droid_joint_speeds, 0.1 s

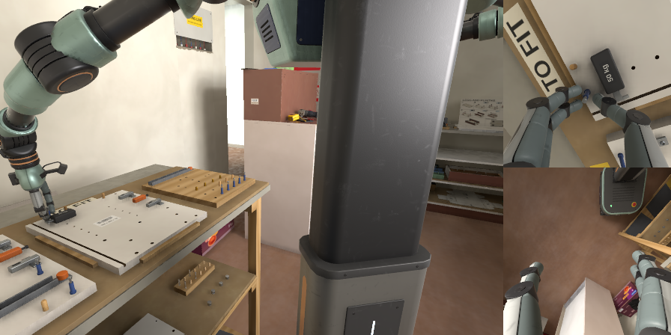R joints -16 87 130 78 -80 -50, 351 -379 280, 0 0 -100, 0 100 0, 126, tips 0 -75 146, 12 74 147, -12 74 147. L joints -10 60 45 84 -58 -26, 287 719 51, 15 -4 -99, -92 -38 -12, 14, tips 0 16 145, 12 -16 147, -12 -14 146. Torso joints 900. Base. Camera -498 266 393, 94 -16 -29, -17 -99 0

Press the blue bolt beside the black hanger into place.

[0.00, 0.00, 0.00, 0.00, 0.00, 0.00, 0.00, 0.000, 0.000, 0.000, 0.000, 0.000, 0.000, 0.000, 0.000, 0.000, 0.00, 0.00, 0.00, 0.00, 0.00, 0.00, 0.88, 0.000, 0.000, 0.000, 0.000, 0.000, 0.000, 0.000, 0.000, 0.000, 0.000, 0.000, 0.000, 0.00]
